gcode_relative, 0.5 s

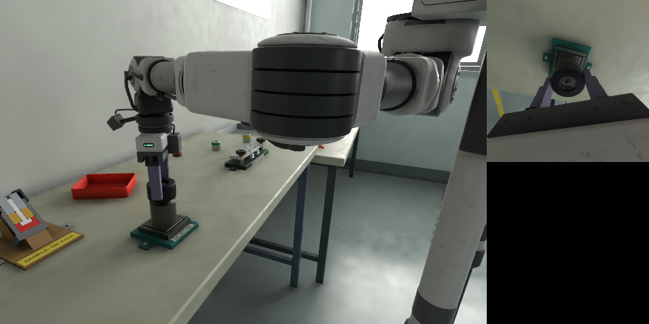R 590 320 107, 0 0 -100, 74 -67 0, 57. Base. Camera 74 587 356, 68 -66 -33, -70 -72 1

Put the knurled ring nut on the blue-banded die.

G91 G1 X-0.6 Y-0.4 Z-0.3 A0.4 B-0.4 C-42.6 S70.8
